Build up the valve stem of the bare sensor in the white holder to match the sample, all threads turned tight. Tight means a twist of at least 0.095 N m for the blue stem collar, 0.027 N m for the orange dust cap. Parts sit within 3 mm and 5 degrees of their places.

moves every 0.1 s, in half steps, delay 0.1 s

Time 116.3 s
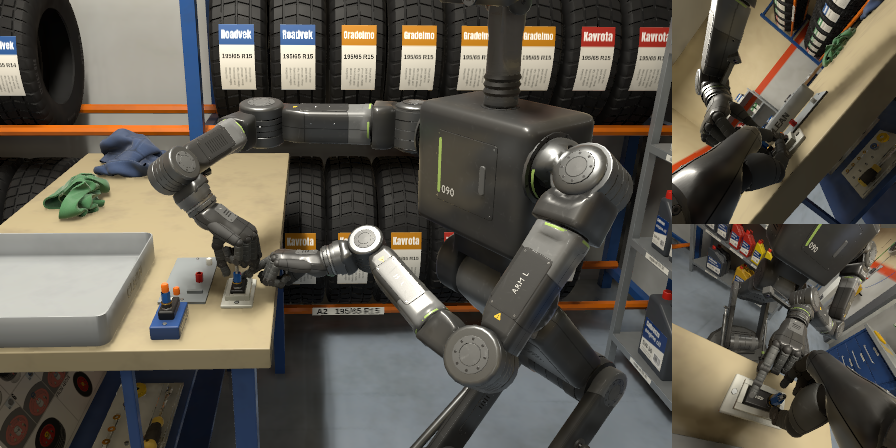C522 R455631516500600500599500486017t515525624i516569625m506544574r490540566l479539560e461575585 L468646520443581486582555483000t532422595i527388622m505460564r490462559l478463555e559640459

L499518497i503503498
Li504505499
Li504503499
Li504505501
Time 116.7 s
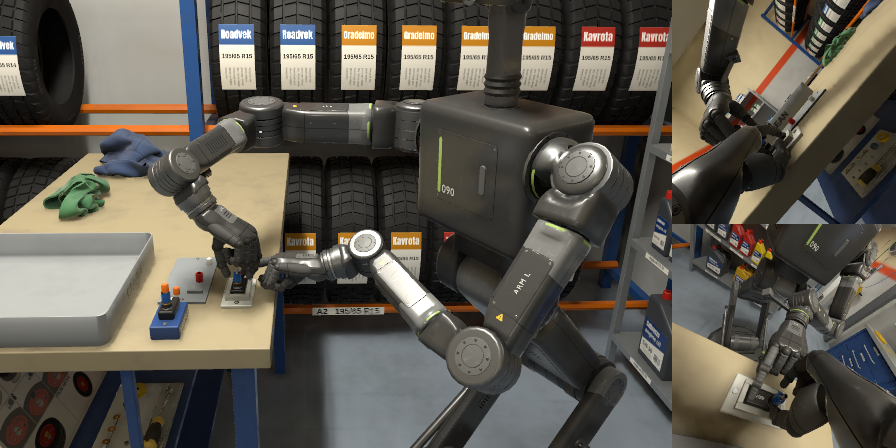C522 R455631516500600500599500486017t515524624i516569625m506544574r490540566l479539560e461574585 L468648520443581486582555484000t532422595i527383617m505460564r490462559l478463555e560641459

Li504507502
Li504508503
Li504509504
Li504510505
hold
R503498499500490500500t500504500i500497500 Li503511505
R503500499500470500500 Li503511505
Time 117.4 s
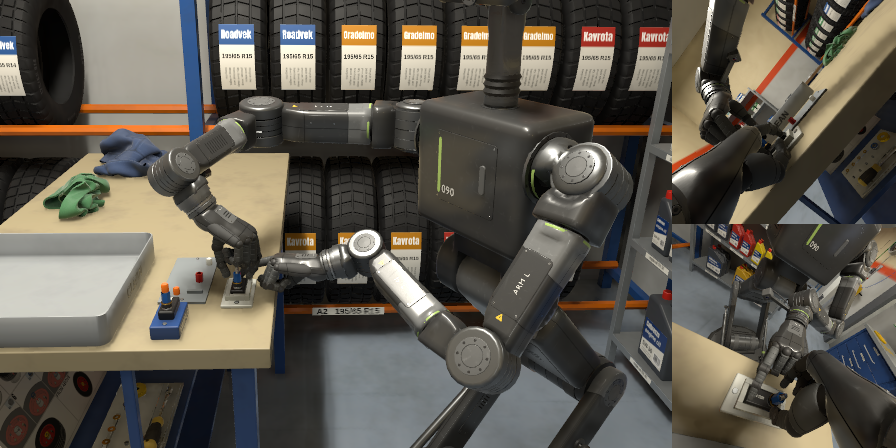C522 R455631516500600500599500486017t515525624i516569625m506544574r490540566l479539560e461574585 L468647519443581486582555484000t532422595i529384617m505460564r490462559l478463555e560641459

R501502496500462500500t500506500 Li503511505
R501500496500476500500t500505500i500497500 Li503512505
Rt500504500
Rt500504500i500497500 Li503513505
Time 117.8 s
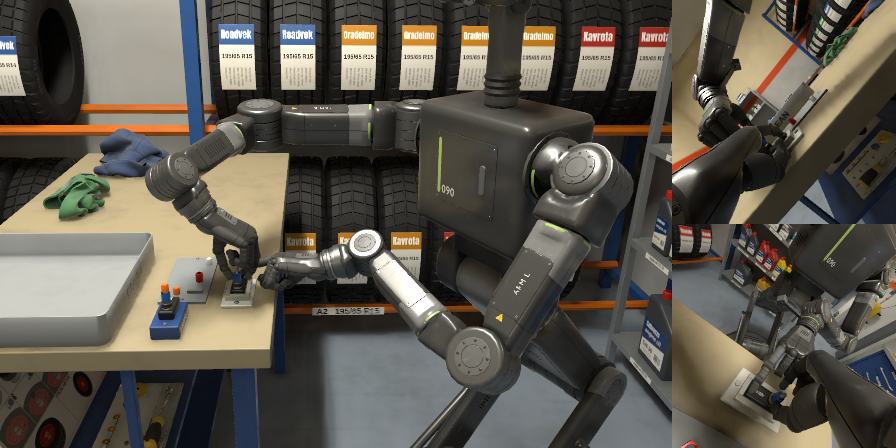C522 R455632516500600500600500505009t515531625i516565625m506544574r490540566l479539560e461575580 L468647519442580486582556484000t532422595i529385618m505460564r490462559l478463555e560641459

Rt500499500i500497501
Rt500499500i500497501 Li503513505
Ri500495500 Li503513505
Ri500493500 Li503514506
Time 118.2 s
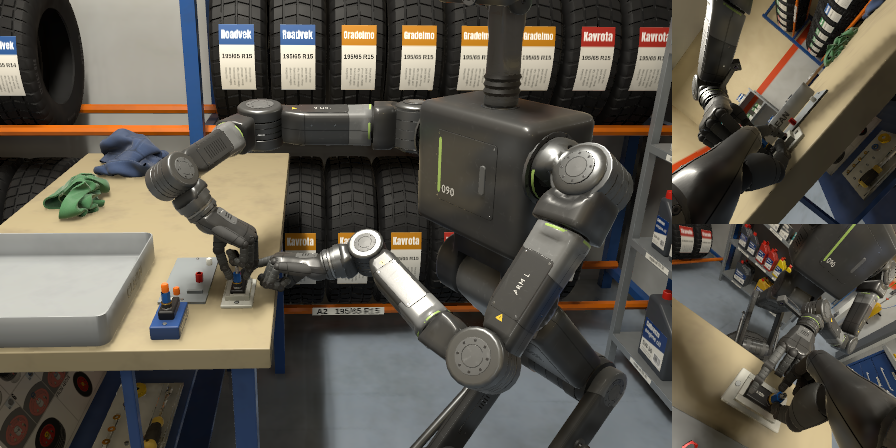C522 R455632516500600500600500505007t515530625i516562626m506544574r490540566l479539560e461575580 L468647519442580486581556484000t532422595i529386619m505460564r490462559l478463555e560641459

Ri500493500 Li503516506
Ri501493500 Li502518506
Rt500506499i501493498 Li502519506
Rt501519494i503482492m500500498r500500498l500501498
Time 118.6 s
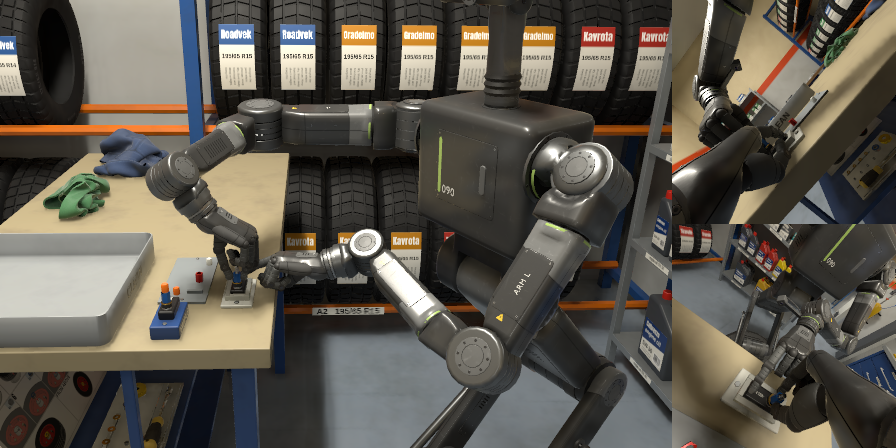C522 R455632516500600500600500505005t515530625i516556627m506544574r490540566l479539560e461575580 L468647519442580486581556484000t532422595i529386620m505460564r490462559l478463555e560641459

Rt503530488i505472485m500500497r500500497l501500497 Li502519506
Rt504533485i507469482m500500497r500500497l501500497 Li502519505
R500498500500504500500i507468483m500500497r500500497l501501497 Li502519505
R499498502500516500500m500500497r500500497l501500498 Li502520505
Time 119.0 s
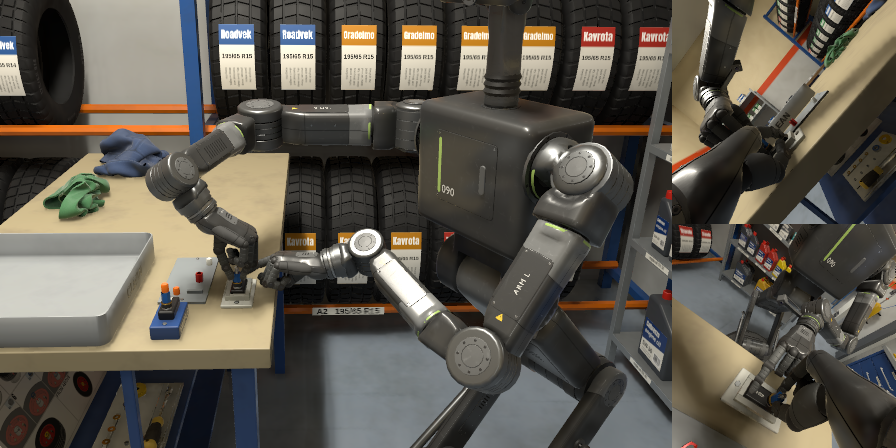C522 R455632516500600500600500505001t515533624i516555626m506544571r490540563l479539557e461575580 L468646520442580486581556484000t532422595i529388621m505460564r490462559l478463555e560641459

R500498500500526500500m500500497r500500497l500500498 Li502519505
R500498500500528500500t505531486i507467482m500500497r500500497l500500498e501494523
R500498500500530500500 Li502519505
R500498500500530500500i507468482m500500497r500501497l500501498 Li502520505
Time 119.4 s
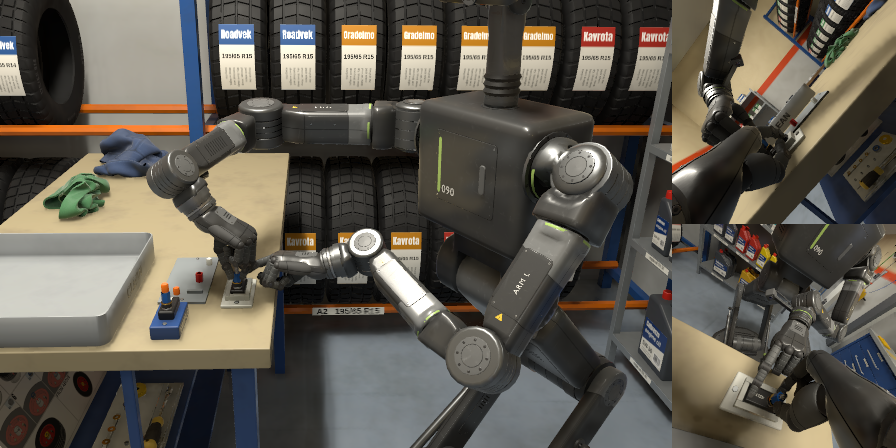C522 R455632516500600500599500488001t513534624i516555626m506544567r490540559l479540554e461575583 L467646520442580486581556484000t532422595i529388621m505460564r490462559l478463555e560641459

R500500500500530500500
R501498498500530500500t509531486m500500497l500501498 Li501520505
R501498498499528502500
R501498498499524502500i506469483m500501498r500501499l500501499 Li501521505
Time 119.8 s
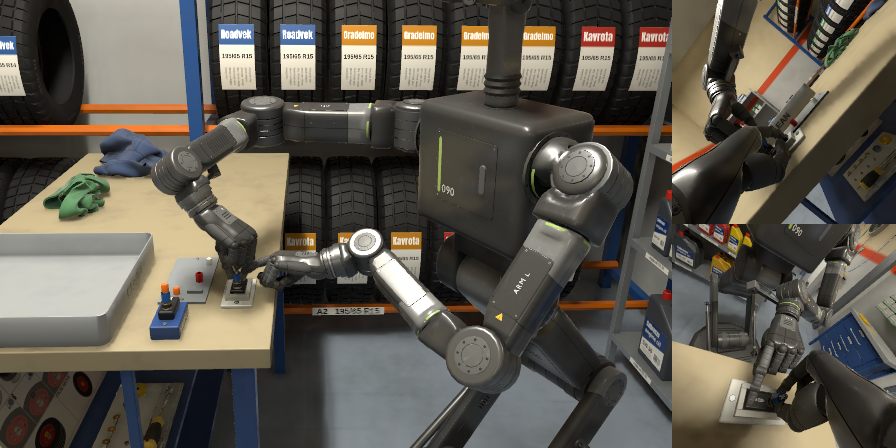C522 R455632516500600500594500467001t511534624i516554626m506544564r490541557l478541551e461575588 L467646520442580486581557484000t532422595i529389621m505460564r490462559l478463555e560641459

R500498500500522500500
R498498499500520500500
R500498500500520500500t512532486i506469483r499502499e502494515 Li501521505
R500498500500520500500
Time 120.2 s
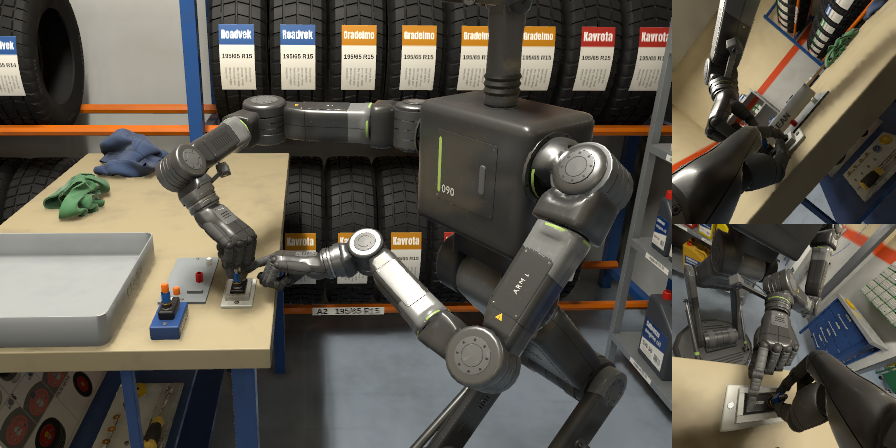C522 R455632516500600500589500454001t510534624i517555626m506545563r490542556l478542551e462575593 L467646520442580486581557484000t532422595i529389621m505460564r490462559l478463555e560641459

R500498500500520500500 Li501522505
R500498500499520502500
R500498500499520502500t513532485
R500498500500520500500
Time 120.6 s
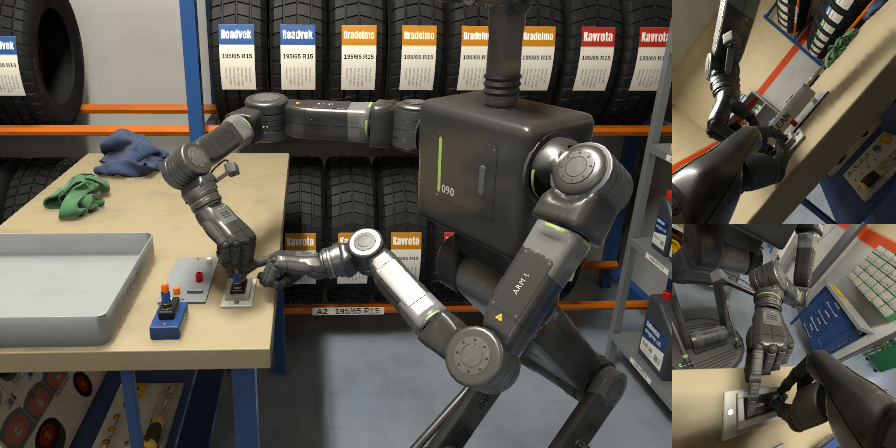C522 R455632516500600500581500442001t510534624i517554626m506545563r490543556l478542551e462574596 L467646520441580486581557484000t532422595i529389621m505460564r490462559l478463555e560641459

R500498500500520500500t514532485i506470483
R500500500500520500500
R500498500500520500500 Li501522505
R500498500500520500500
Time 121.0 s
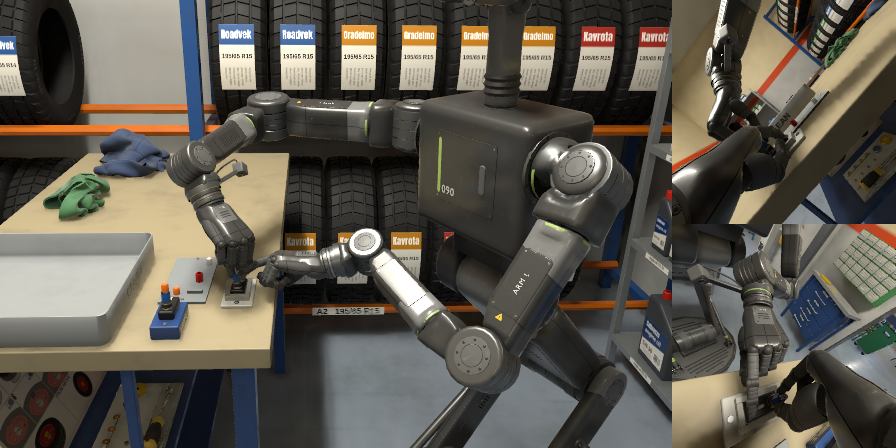C522 R455632516500600500572500431001t510534624i517555626m506545563r490543556l478542551e463574600 L467646520441580486581557484000t532422595i529389621m505460564r490462559l478463555e560641459

R500498500500520500500t515532485i506470484e506490521
R500498500499520502500 Li501523504
R500498500500520500500
R500500500500520500500
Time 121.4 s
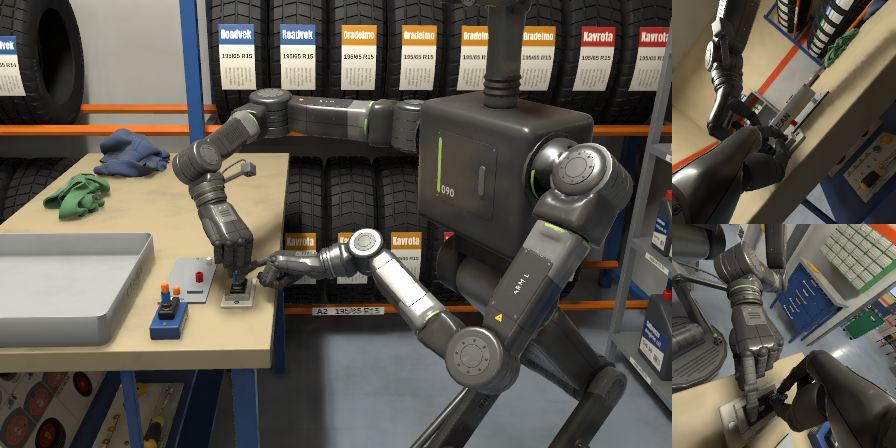C522 R455632516500600500562500422001t511534624i517555626m506545563r490543556l478542551e464573603 L467646520441580486581557484000t532422595i529390621m505460564r490462559l478463555e560641459

R502500501500520500500t516532485 Li500523505
R502498501499520502500 Li500524505
R502498501500518500500
hold
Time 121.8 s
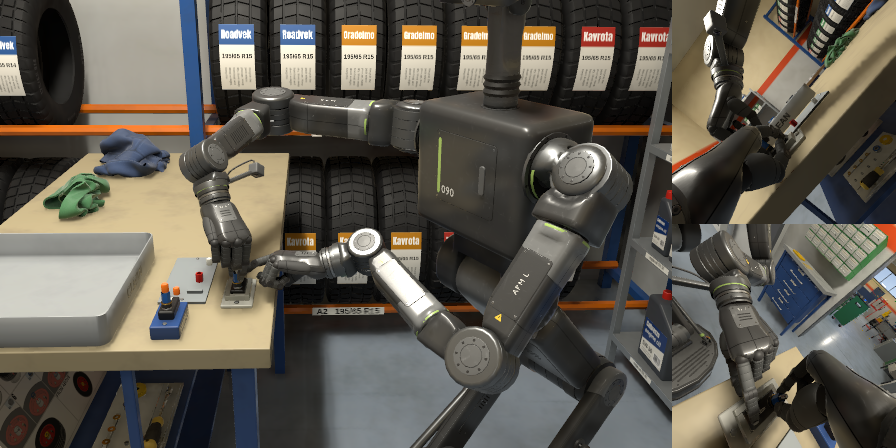C522 R455632516500600499551499414001t511534624i517555626m506545563r490543556l478542551e465573606 L467646520442580486581557484000t532422595i529390621m505460564r490462559l478463555e560641459

Rt517533484
Li500525505
hold
R502500501502502501500
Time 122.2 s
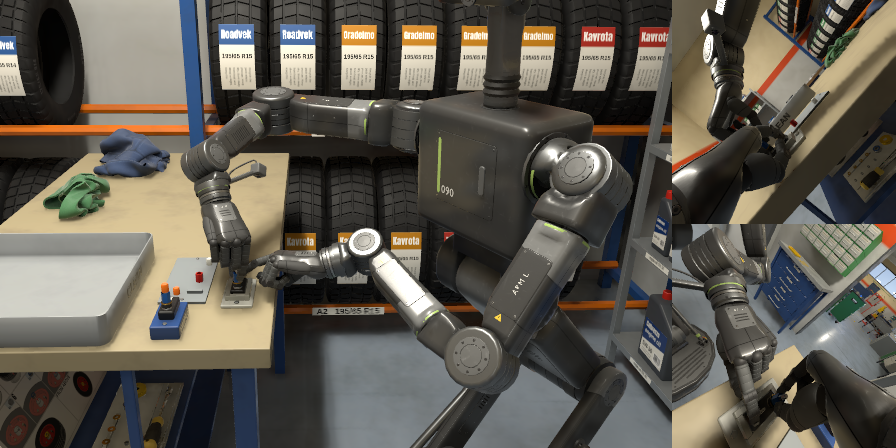C522 R455632516500600499549499413001t512534624i517555626m506545563r490543556l478542551e465573607 L467646520442580486581557484000t532422595i529390621m505460564r490462559l478463555e560641459

R502500501502508501500 Li500525506
R502500501502514501500
R501500503500520500500t518533484i506470484
R501500503500520500500
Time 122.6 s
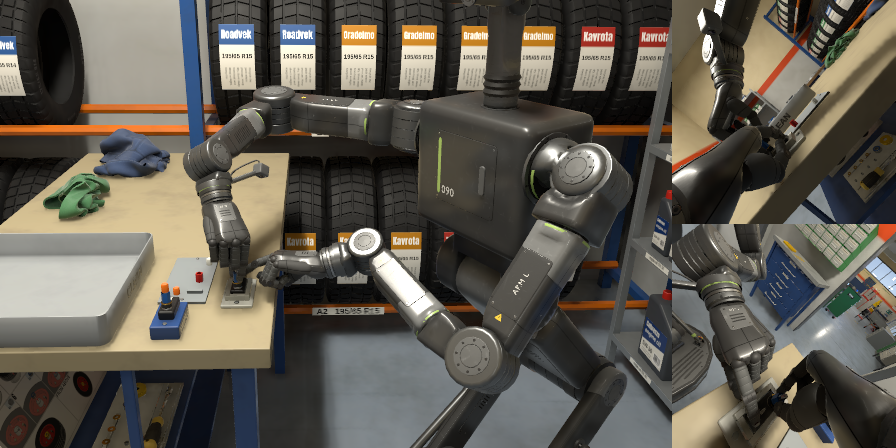C522 R455632516500600500543500410001t512534624i517555626m506545563r490543556l478542551e466572608 L467646520441580486581557484000t532422595i529390622m505460564r490462559l478463555e560641459

R502500501500514500500 Li500524505
hold
hold
R504500501502508501500
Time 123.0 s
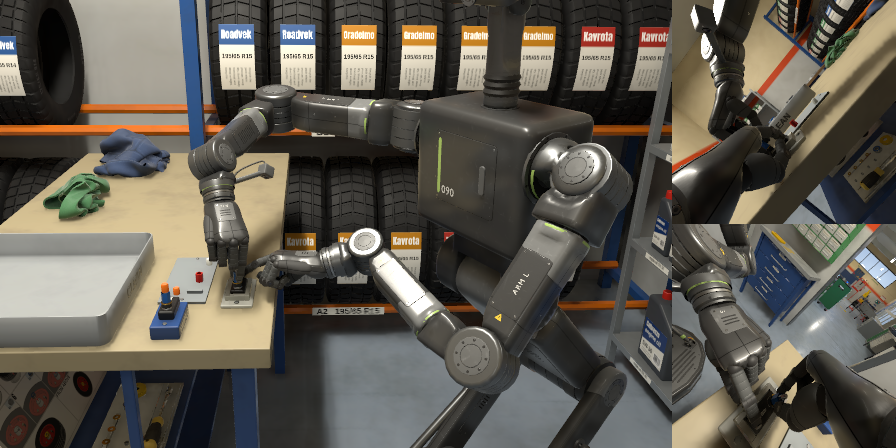C522 R455632516500600499536499407001t512533624i517555626m506545563r490543556l478542551e466572610 L467646520441580486581557484000t532422595i529390622m505460564r490462559l478463555e560641459

R504500501502516501500
R504500501500520500500e505486510
R503500503500520500500
R504500501500514500500
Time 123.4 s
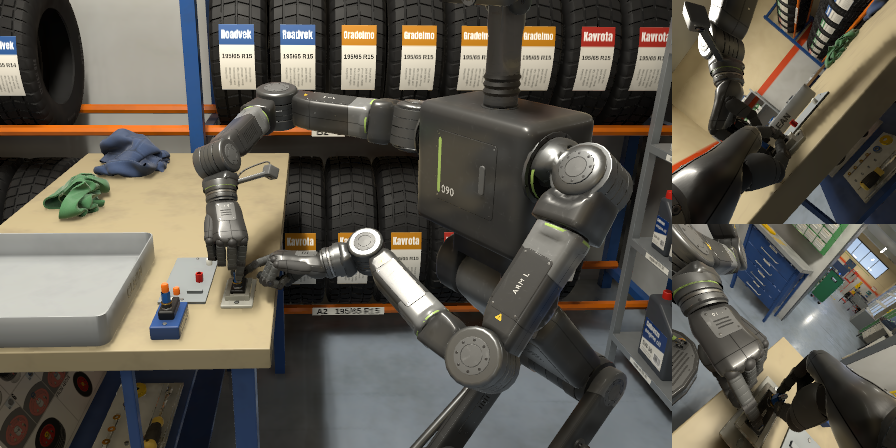C522 R455632516500600499527499404001t512534624i517555626m506545563r490543556l478542551e467571611 L467646520441580486581557484000t532422595i529391622m505460564r490462559l478463555e560641459

R504500501
hold
Li501523505
hold
Rt510518494i502484494
Rt500501500i500499500
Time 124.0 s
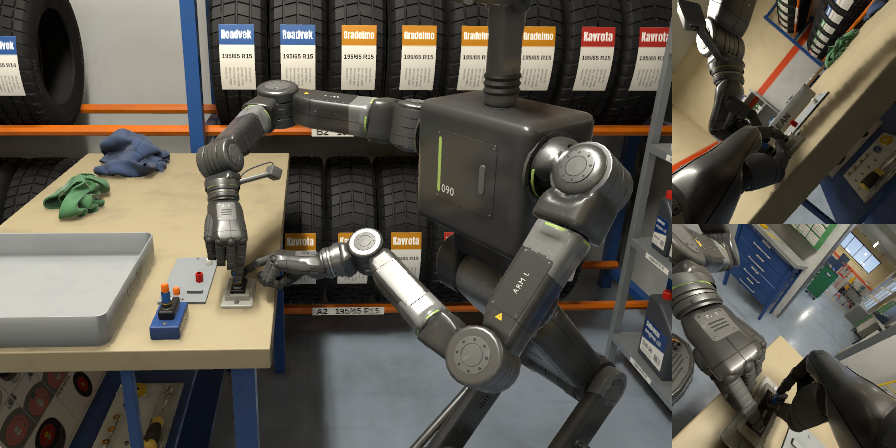C522 R455632516500600499523499403002t512533624i517555626m506545563r490543556l478542551e468570612 L467646520441580486581557484000t532422595i529390622m505460564r490462559l478463555e560640459

Rt500499500i500501500
Rt502498500i501501500
Rt502498500i500501499
Rt502497500i500502499
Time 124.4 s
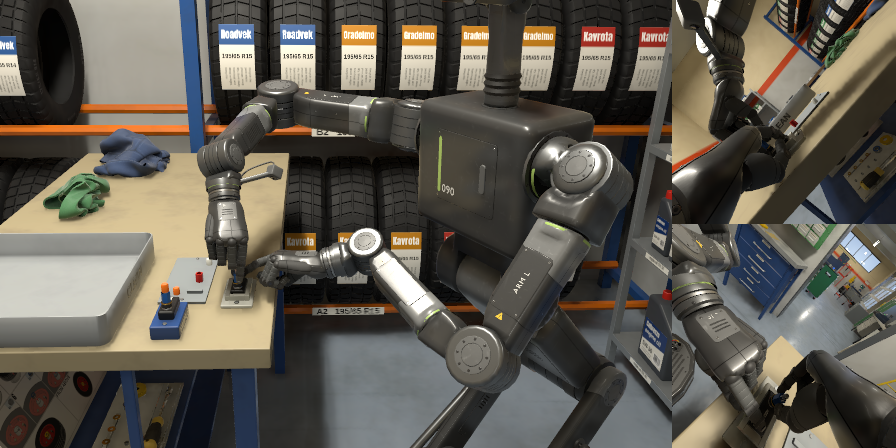C522 R455632516500600499522499403005t511531624i517558626m506545563r490543556l478542551e468570612 L467646520441580486581557484000t532422595i529390622m505460564r490462559l478463555e560640459

Rt503493500i499509499m500499504r500498504l500499503
Rt502496500i498509499
Rt502500500i499506500m500499508r500498507l501498506 Li501523504
Ri499501500m500500505l500499503
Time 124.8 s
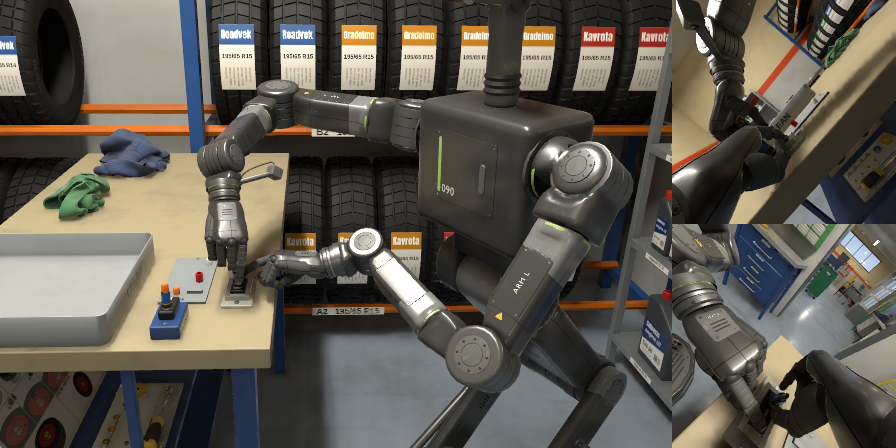C522 R455632516500600499522499403014t513526624i515566625m506544567r490541559l478541554e468570612 L467646520441580486581557484000t532422595i529390622m505460564r490462559l478463555e560640459

R501498498502490501500t501499500i500502500m500501504r500500504l500500503
R501498498502470501500m500500502r500500502l500500502
R501498498500466500500m500500502r500500502
Rm500500502r500500502
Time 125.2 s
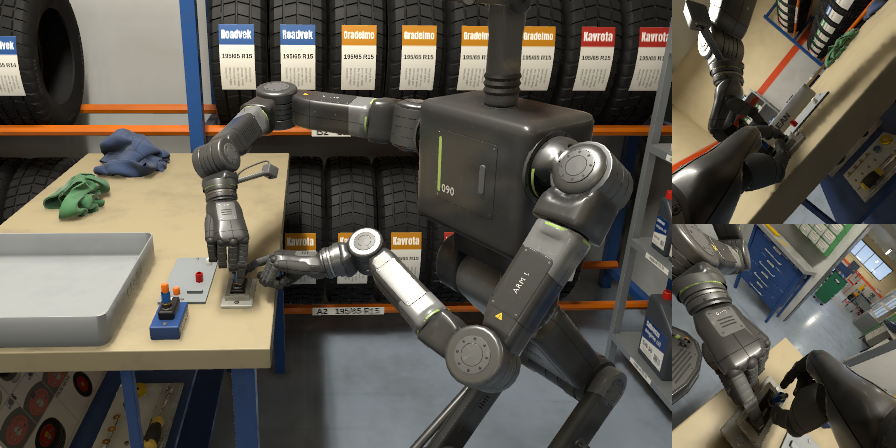C522 R455632516500600500534500406015t514526624i515568625m507544572r490541564l478540558e467571610 L467646520441580486581557484000t532422595i529390621m505460564r490462559l478463555e560640459

R500498500500494500500m500500502l501500501 Li501523505
R502498501
hold
Rl500499501
hold
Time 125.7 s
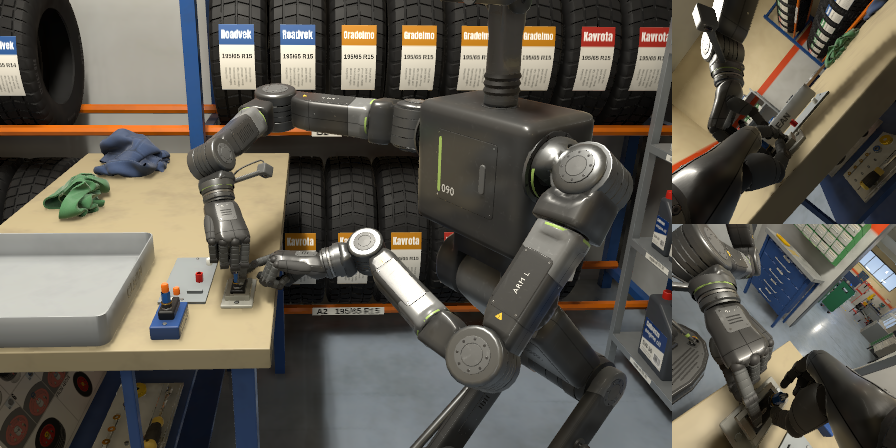C522 R455632516500600500539500408016t514526624i515569625m507544574r490541566l478539560e466571609 L467646520441580486581557484000t532422595i529390621m505460564r490462559l478463555e560640459

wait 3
R501500498 Li501523506
hold
hold
Li501522505
hold
Li501521505
R499498497500482500500t501503500i500496500
R499498497502450501500t501506499i501494499r500500499l501500499
R497500497502422501500t501501500i500499500r500499500l501500500
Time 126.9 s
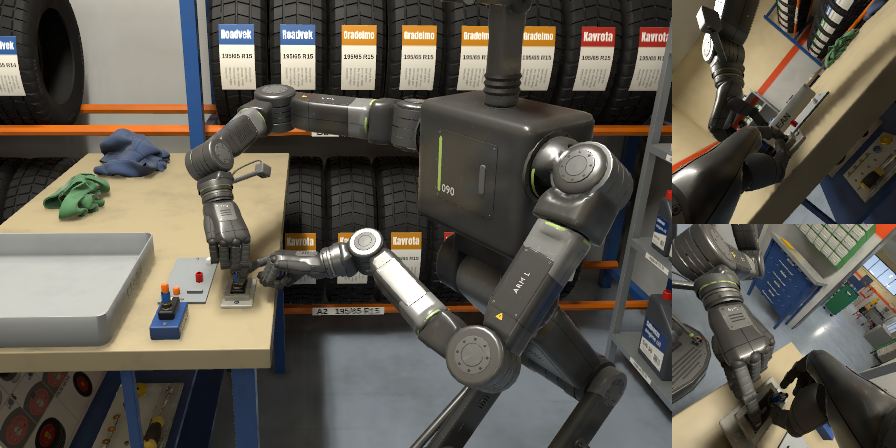C522 R455632516500600500547500412013t515527624i515567625m507544574r490541566l478539560e466572608 L467646520441580486581557484000t532422595i529390622m505460564r490462559l478463555e560640459

R499500497500412500500t500502500i500498500e479510426
R501498498501412498500t501509498i501490498m500500498r500500498l500501498
R502498501502412501500t500500501i500499500m499500500r500501500l500501500 Li501521504
R502500501502412501500t500507498i500494498m500500499r500501499l500500499e489500415
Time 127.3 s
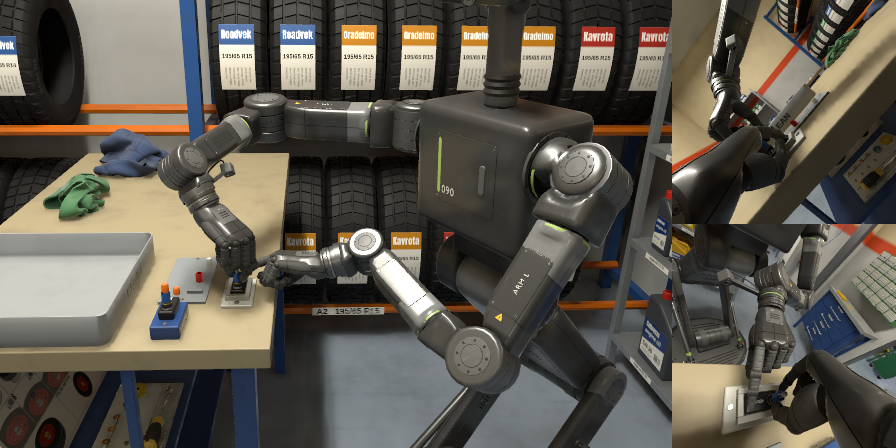C522 R454632516500600500588500453004t516533623i516560624m507544573r490540565l479539558e462574595 L467646520441580486581557484000t532422595i529390622m505460564r490462559l478463555e560641459

R501500498500412500500t499495501i499505501m500500501r500500501l500500501
R501498498500430500500t501507498i501493498
R501498498502464501500t502518494i503482494m500500497r500500497l500500498
Rt503529488i505473488r500500497l501500497
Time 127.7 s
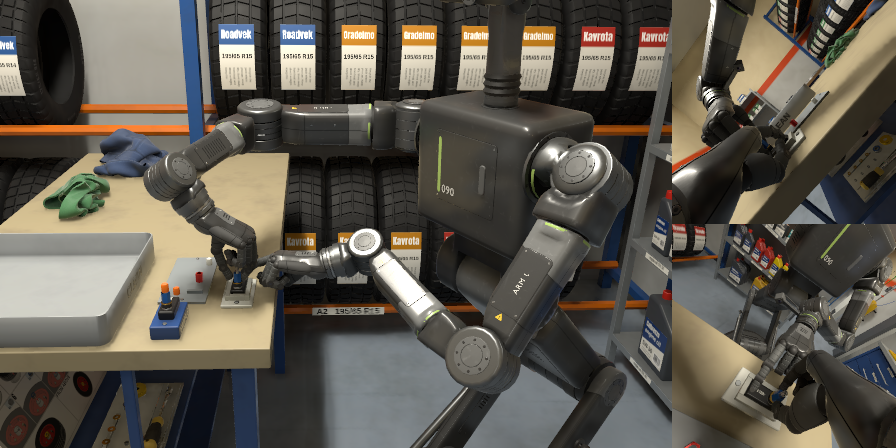C522 R455632516500600499600500505003t516534623i516560624m506544574r490540565l478539559e461575580 L467646520441580486581557484000t532422595i529390621m505460564r490462559l478463555e560641459

Rm500500497r500500497
R500498500500506500500t503526489i505474488m500500497r500500497l501501498 Li501522505
R500498500500518500500m500500497l501501498
R502498501500526500500m500500497r500500497l500500498
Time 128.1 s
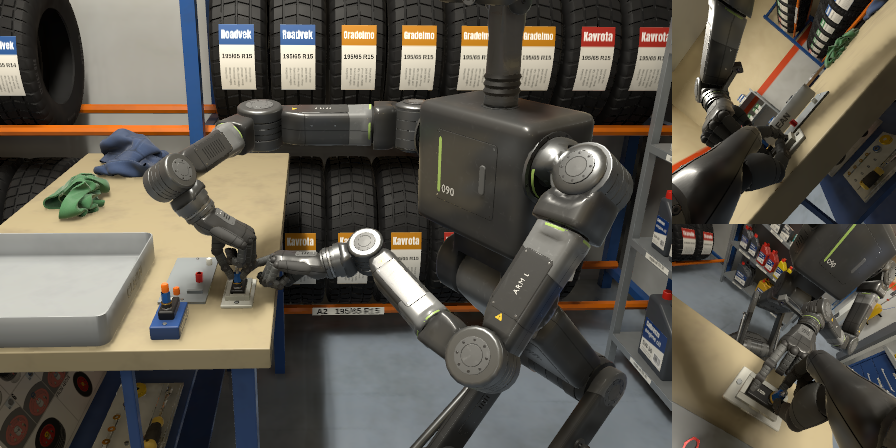C522 R455632516500600500600500504000t515536623i516559624m507544569r490540561l479540555e461575579 L467646520441580486581557484000t532422595i529390621m505460564r490462559l478463555e560641459

R502498501500530500500t504526488i505474487m500500497r500501497l500500498e500494527
R501498498500528500500
R501498498500524500500m500500497r500501498l500501498
R501498498499522502500
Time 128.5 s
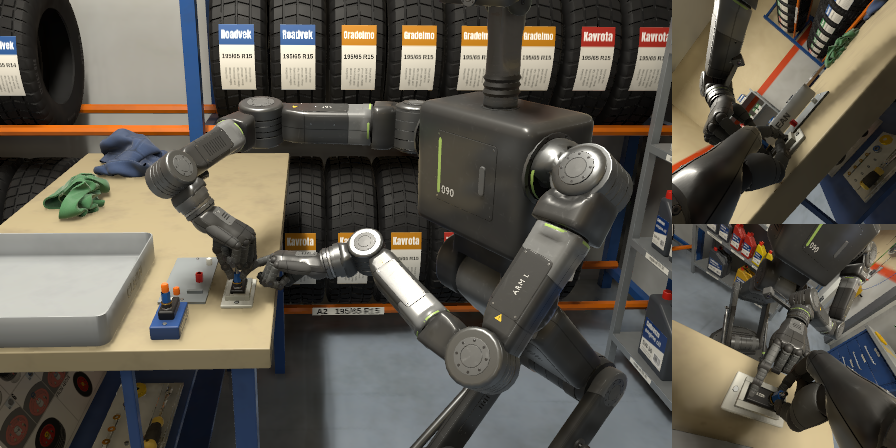C522 R455632516500600500599500485000t513536623i516558624m507544566r490541558l479540553e461574583 L467646520441580486581557484000t532422595i529390621m505460564r490462559l478463555e560641459

R501498498499520502500
R501498498500520500500t508526488m500501498r500501499l500501499
R501498498500520500500
R501498498500520500500
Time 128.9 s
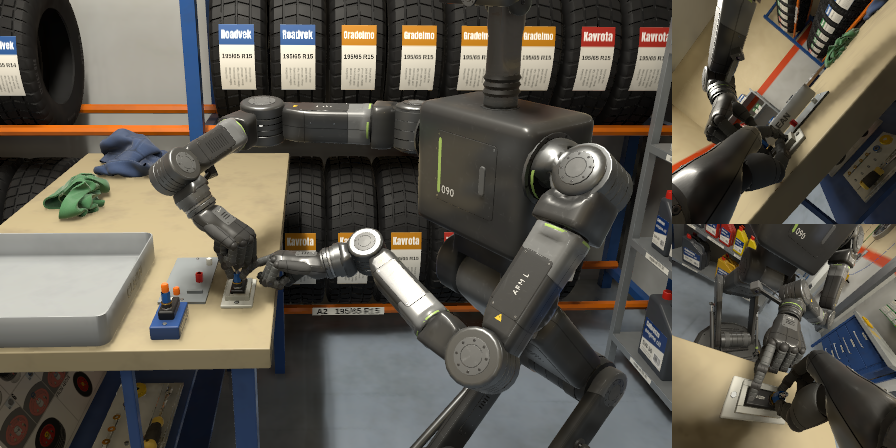C522 R455632516500600500596500471000t512536623i517558624m507545563r490542557l478541551e461575587 L467646520441580486581557484000t532422595i529390621m505460564r490462559l478463555e560641459

R501498498500520500500r499501499 Li501523506
R499498496500520500500t510527488
R501498498500520500500
R500498500500520500500t511527488 Li501522505
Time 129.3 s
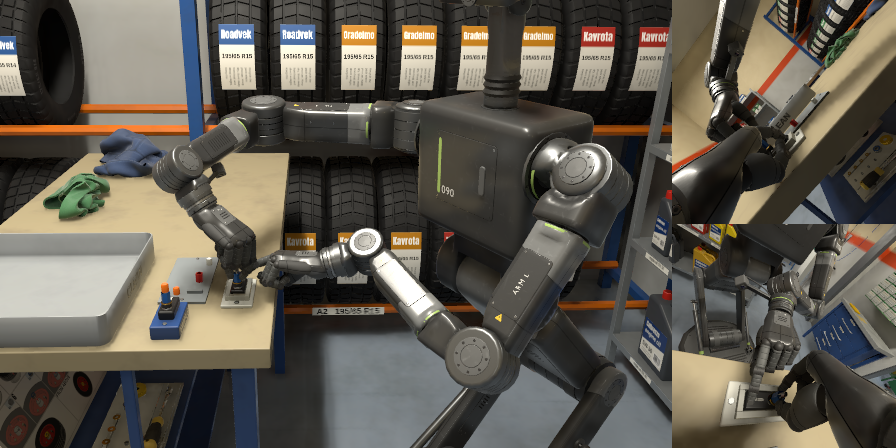C522 R455632516500600500591500458000t512537623i516558624m507545562r490543556l478542551e461575591 L467646520441580486581557484000t532422595i529390622m505460564r490462559l478463555e560641459

R501500503500520500500t509523489i504479490
R501500503500520500500t509526488i505476489e504490520
R503500503500520500500
R503498503500520500500t509525488
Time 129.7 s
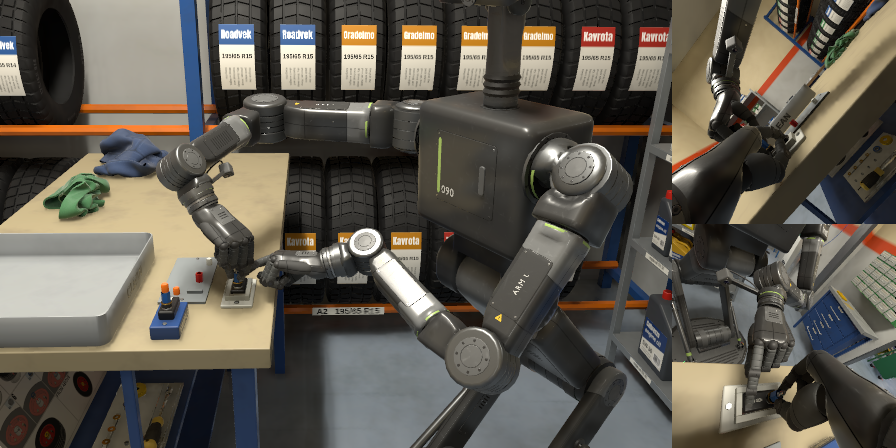C522 R454632515500600500584500446000t514537623i516557624m507545562r489543556l478542551e462574594 L467646520441580487581557484000t532422595i529390622m505460564r490462559l478463555e560641459

R503500503500520500500i505477488
R503500503500520500500
R503500503500520500500 Li500521504
R503498503500516500500
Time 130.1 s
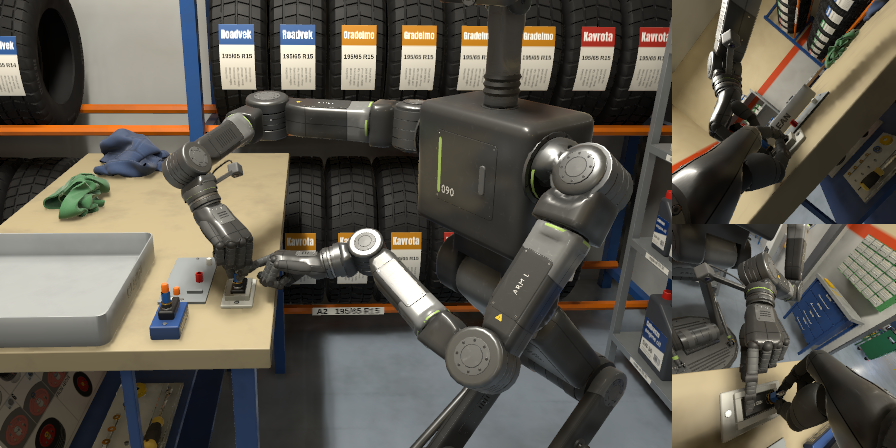C522 R454632515500600499575500434000t512538622i516556624m507545562r489543556l478542551e463574598 L467646520441580487581557484000t532422595i529390622m505460564r490462559l478463555e560641459

hold
Rt512525488i505478489
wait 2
R503500503502508501500
R503500503502516501500
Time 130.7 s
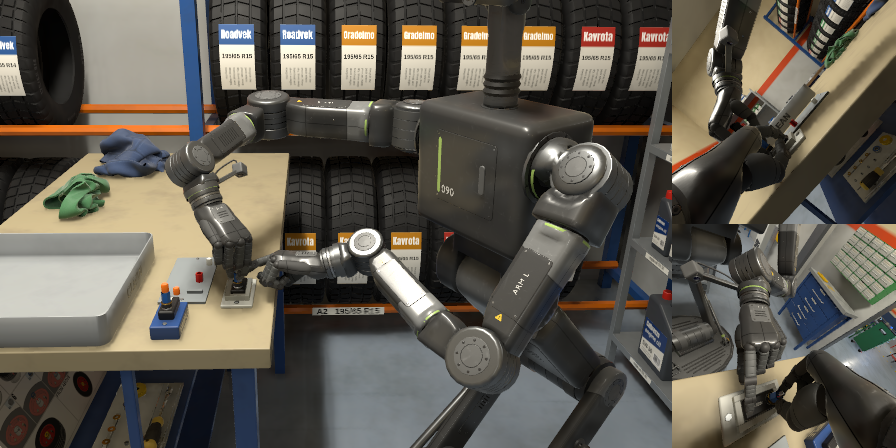C522 R454632515500600499572499430000t512538622i516556623m507545562r489543556l478542551e463574600 L467646520441580487581557484000t532422595i529390621m505460564r490462559l478463555e560641459

R503500503502520501500
R505500504501518498500t513526488
R505500504501512498500 Li501522505
Rt506526488i505475488
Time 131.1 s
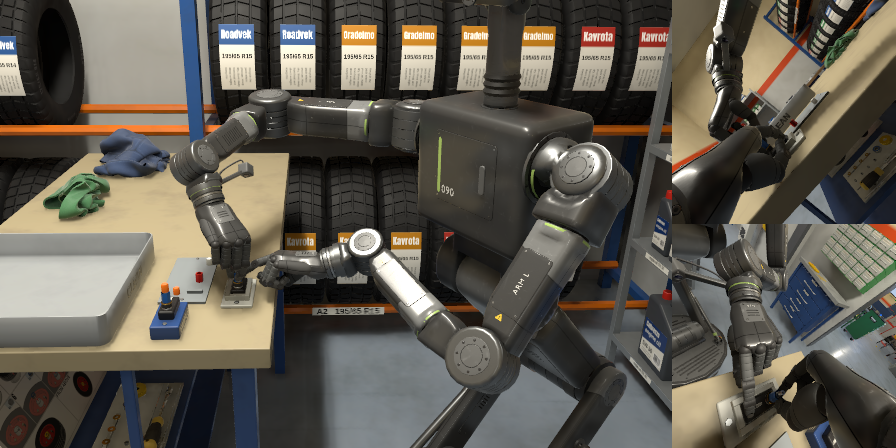C522 R454632515500600500563500422000t513538622i516556623m507545562r489543556l478542551e464573603 L467646520441580487581557484000t532422595i529390621m505460564r490462559l478463555e560641459

hold
hold
Rt505518491i505478488
Rt505515494i504481490m500500501r500500501
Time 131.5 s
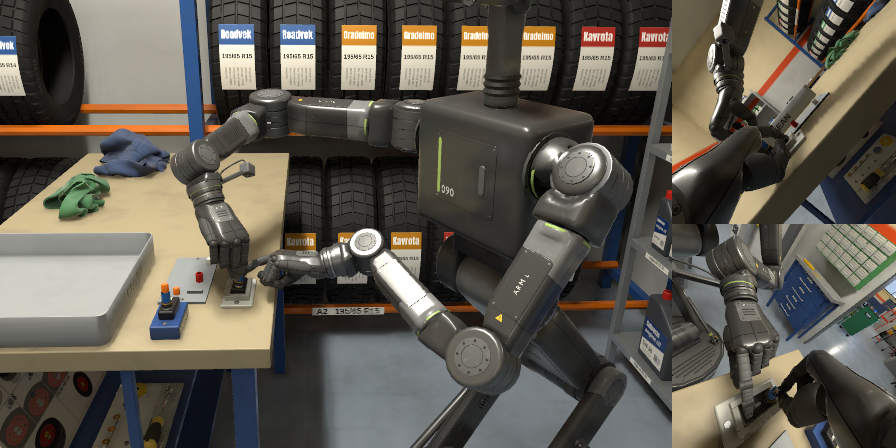C522 R454632515500600499561499421000t513547619i517552623m507545562r489543556l478542551e464573603 L467646520441580487580557484000t532422595i529390621m505460564r490462559l478463555e560641459

Rt504502500i501493497m500500502r501498503l500500502 Li501521505
Rt503487504i499507502m500499507r500499505l501497505
Rt503481505i498513503m499499510r500499505l501498504
Rt502482504i498515503r500499504l501498506
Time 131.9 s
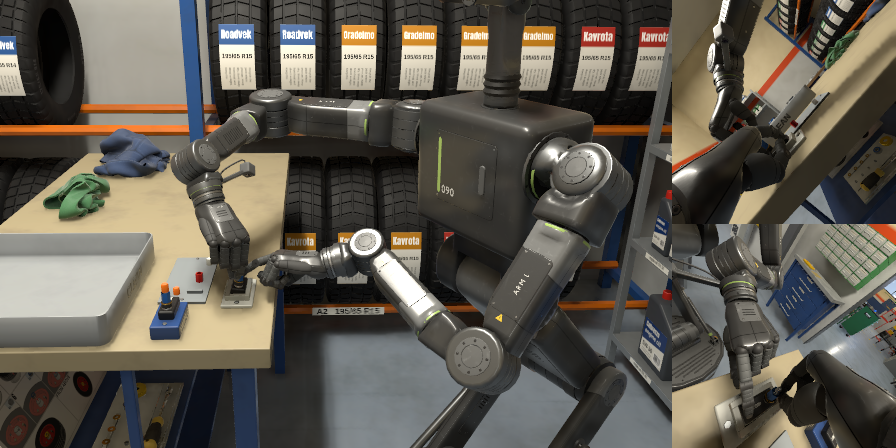C522 R454632515500600499561499421000t513545621i517553623m507544565r490541559l478541553e464573603 L467646520441580487580557484000t532422595i529390621m505460564r490462559l478463555e560641459

Rt504488502i499510501m500500505r500500502
Rt502495500i500503500m500500502r500500502
Rt501500500i500499500r500500502 Li501522506
R501498498500490500500t500499500i500501500r500500502
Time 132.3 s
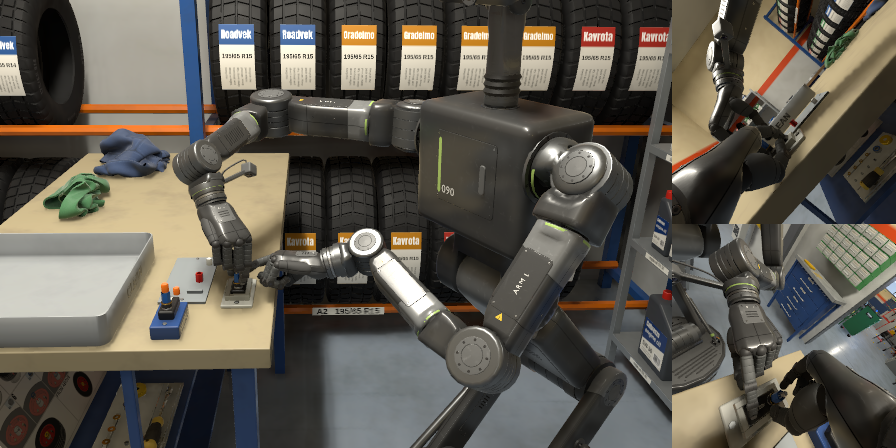C522 R455632516500600500561500421014t516526625i515567626m506544574r490541563l479539559e464573603 L467646520441580486581557484000t532422595i529390621m505460564r490462559l478463555e560641459

R500498500500470500500t499499500r500500502
R501498498500466500500 Li501521505
Rr500499501 Li501520505
R501500498502494501500
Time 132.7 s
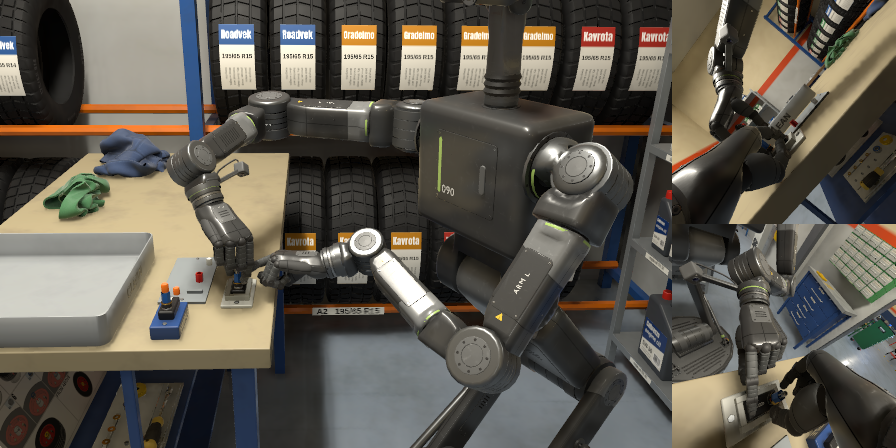C522 R454632516500600500572499431015t515526624i515568626m506544574r490541566l479539559e463574600 L467646520441580486581557484000t532422595i529390622m505460564r490462559l478463555e560641459

R500498500
Li501519505
hold
Li501519504
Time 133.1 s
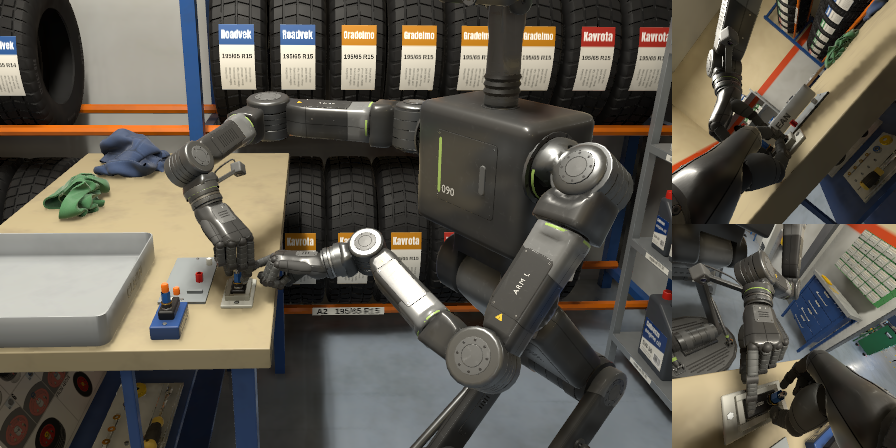C522 R454632516500600500574500433015t515526624i515568626m506544574r490540566l479539559e463574599 L467646520441580486581557484000t532422595i529390622m505460564r490462559l478463555e560641459

hold
hold
L501520496i501521504
hold
L501518496
L501518496i501521505
hold
Li501521505
hold
L501520496
Li500520505
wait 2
R500494500500502500500 L504514495
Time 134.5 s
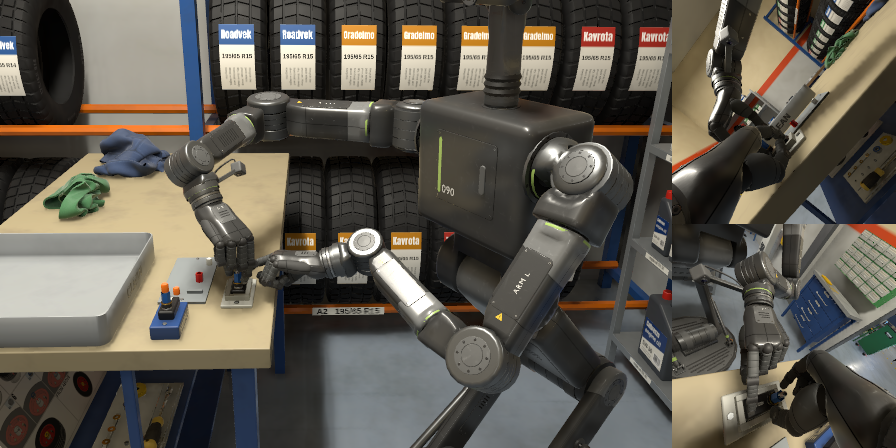C522 R455632516500600500574500433015t515526624i515568626m506544574r490540566l479539559e463574599 L467646520441580487581557484000t532422595i529391622m505460564r490462559l478463555e560641459

R500486500500506500500 L504506495i501519505
R500472500500512500500e504482514 L504492495
R503462499500516500500e504476514 L508480494i500518504
R504456499500518500500 L523470488i499517503
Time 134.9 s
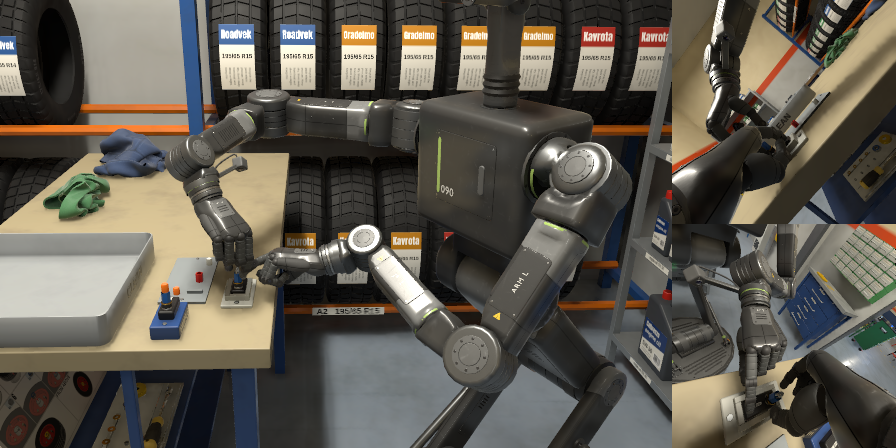C522 R454628516500600500570500429015t515526624i515568626m506544574r490540566l479539559e463573600 L467644519443581486582555484000t532422595i530396624m505460564r490462559l478463555e559640459

R506458500500516500500 L538464480i499510502
R506466500499512502500 L550462467i500504500e514494467
R503476499499508502500 L557464457i499487497e524492455
R503488499500506500500 L553470437i499483496e535490440
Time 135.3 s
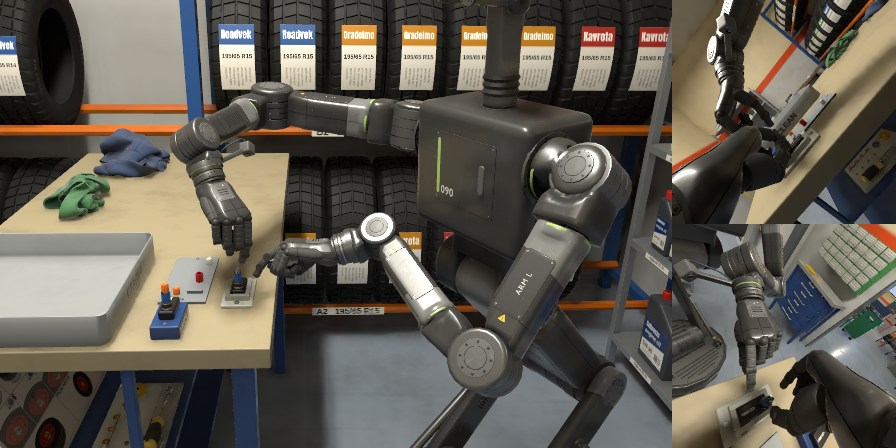C522 R455621516500600500563500422015t515526624i515568626m506544574r490540566l479539559e465569604 L475638515444582485583554483000t532422595i530409626m505460564r490462559l478463555e560639455

L540476418e543484429
L525478399i500492498e548474419
L517480392e554466414
L511482390e557460417
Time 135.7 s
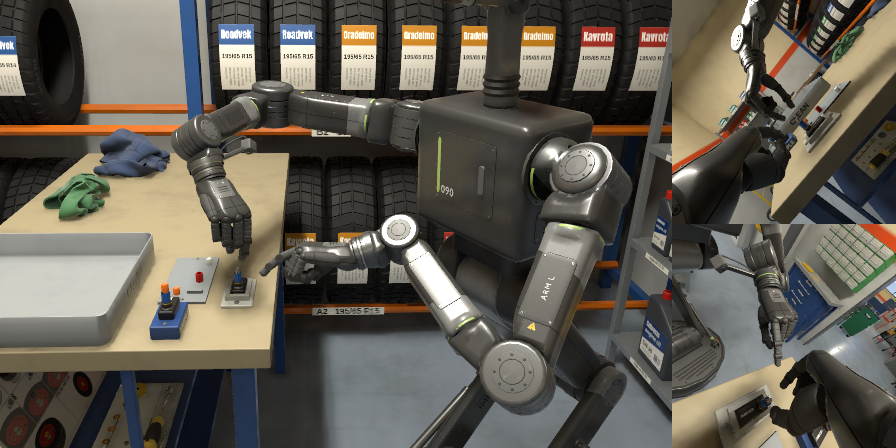C522 R455620516500600500561500421015t515526624i515568626m506544574r490540566l479539559e465568604 L482633498444582485583553483000t532422595i529391622m505460564r490462559l478463555e569636441

L510484400e556458427
L509486423
R502498501 L508490448
L504496474
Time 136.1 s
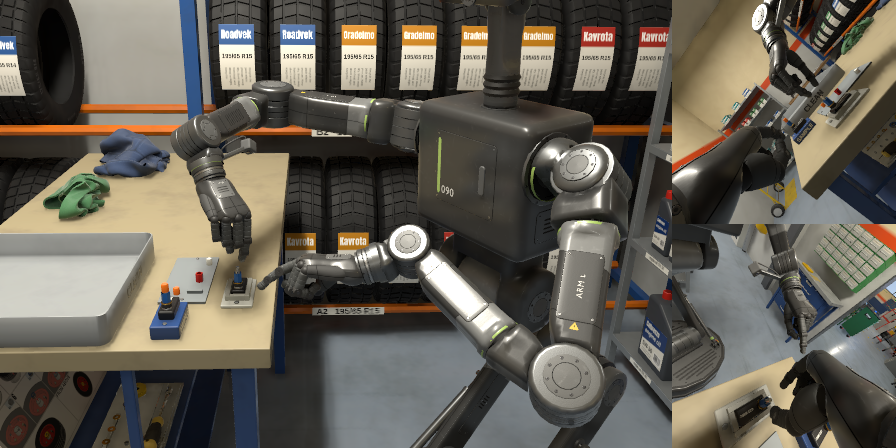C522 R455620516500600500561500421015t515526624i515568626m506544574r490540566l479539559e465568604 L483630479445582485583553483000t532422595i529390622m505460564r490462559l478463555e579628426

L502498492
hold
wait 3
R504496499 L503500499
hold
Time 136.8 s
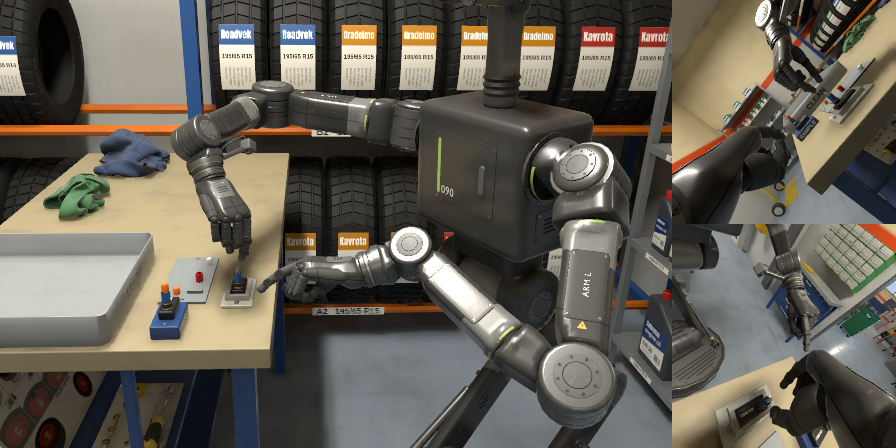C522 R455620516500600500561500421015t515526624i515568626m506544574r490540566l479539559e465568604 L484630477445582485583553483000t532422595i529390622m505460564r490462559l478463555e582627424

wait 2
Rt500499500i500502500m500500501
Rt500491502i500512502m500501509
Rt500478502i502521502m499512534
Rt500470500i505528500m498540547
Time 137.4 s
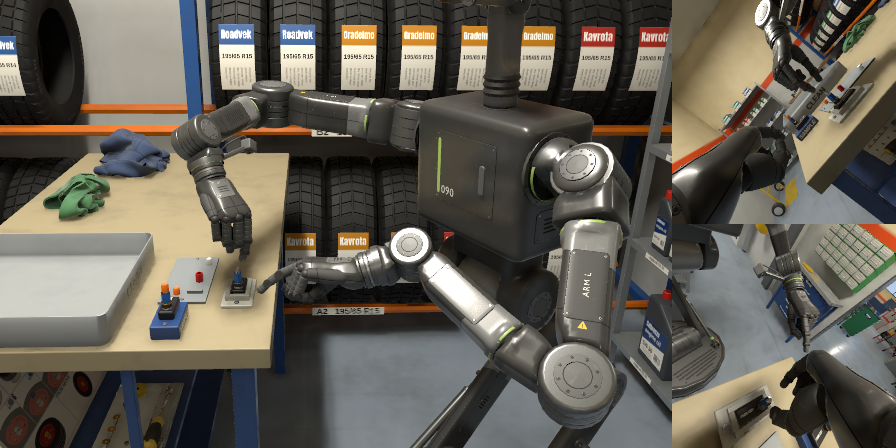C522 R455620516500600500561500421020t515523625i515572626m506544577r490540566l479539559e465568604 L483630477445582485583553483000t532422595i529390622m505460564r490462559l478463555e582627424

Rt500472497i504523497m499553538
Ri506516496m501548515
Rm502525502
Rm502512499
